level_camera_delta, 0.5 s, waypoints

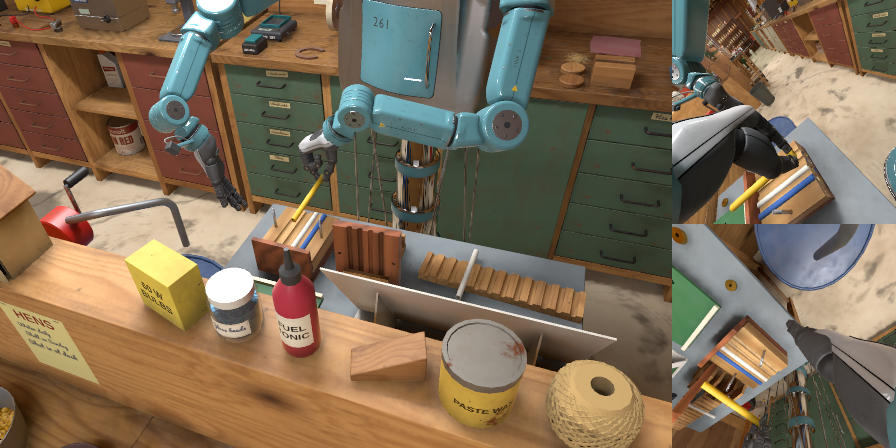R -233 661 948, 92 29 -25, -23 94 25, 30, tips 55 104 74, 27 144 97, 4 153 102. L -76 666 965, 2 100 3, 92 -1 -40, 0, tips 16 -36 124, 16 -57 126, 6 -45 63. Base. Camera 835, -4 64 77, 100 6 0

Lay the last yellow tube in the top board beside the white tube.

R500500500t500500500i500500500m500500500 L460557504500499501500t502488496i502512496m500500500 B500500500
